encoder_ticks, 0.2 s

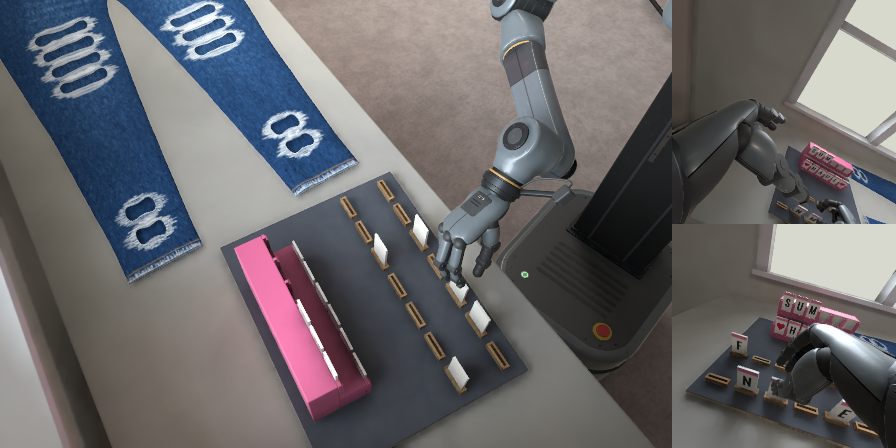R joints 1 34 -40 113 -15 -55 89, 539 -131 107, 30 32 -90, 91 -39 17, 22, tips 17 28 123, 25 66 125, 6 66 125, -13 40 66. L joints 4 66 2 121 -101 39 -114, 528 152 398, 23 -85 -47, -96 -26 0, 96, tips 17 13 122, 29 -106 124, 6 -107 125, -18 -107 121. Torso joints 689. Camera 950 14 946, -34 -37 -86, -69 72 -4
2064,2440,1589,3332,1876,1417,3060,22,17,28,123,25,66,125,6,66,125,-13,40,66,2088,2800,2074,3427,894,2494,746,96,17,13,122,29,-106,124,6,-107,125,-18,-107,121,689

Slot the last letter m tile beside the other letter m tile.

2061,2438,1591,3319,1877,1433,3063,18,17,31,123,25,62,125,6,61,124,-13,40,66,2089,2800,2073,3427,894,2494,746,96,17,13,122,29,-106,124,6,-107,125,-18,-107,121,689
